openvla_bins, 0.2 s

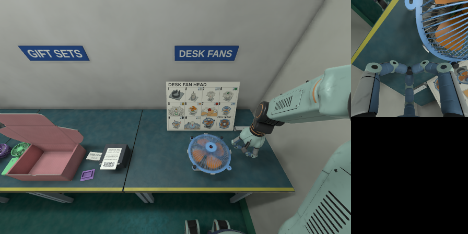R 326 156 626, 0 67 75, -29 -71 64, 10, tips 0 -14 132, 12 6 132, -11 6 132. Base. Camera 708, 0 -67 -74

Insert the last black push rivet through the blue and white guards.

100 146 105 128 101 96 0 128 128 128 128 128 128 128 128 128 128 128 128
